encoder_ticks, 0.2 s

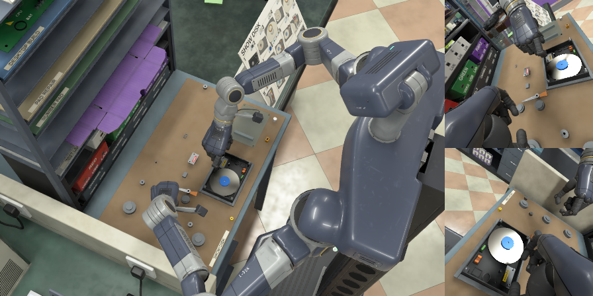R joints 39 62 -95 90 86 -62 -39, 411 -43 943, -10 -8 -99, 4 100 -9, 24, tips 17 20 107, 17 74 108, 6 44 74, -10 40 66, -21 39 60. L joints 61 81 -108 94 104 -43 -42, 468 186 979, 0 0 -100, -43 90 1, 13, tips 17 -27 107, 17 -66 108, 6 -44 74, -10 -41 66, -22 -39 59. Torso joints 692. Base. Camera 129 654 2359, 18 -45 -88, -91 -42 3
2487,2754,964,3068,3025,1341,1600,24,17,20,107,17,74,108,6,44,74,-10,40,66,-21,39,60,2739,2970,822,3115,3234,1564,1568,13,17,-27,107,17,-66,108,6,-44,74,-10,-41,66,-22,-39,59,692,0,0,2048

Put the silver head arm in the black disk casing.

2487,2753,964,3067,3025,1341,1599,25,16,19,106,17,74,108,6,44,74,-10,40,65,-21,39,59,2672,2928,868,3023,3315,1429,1329,13,17,-28,107,17,-66,108,6,-44,74,-10,-41,66,-21,-39,59,692,0,0,2048
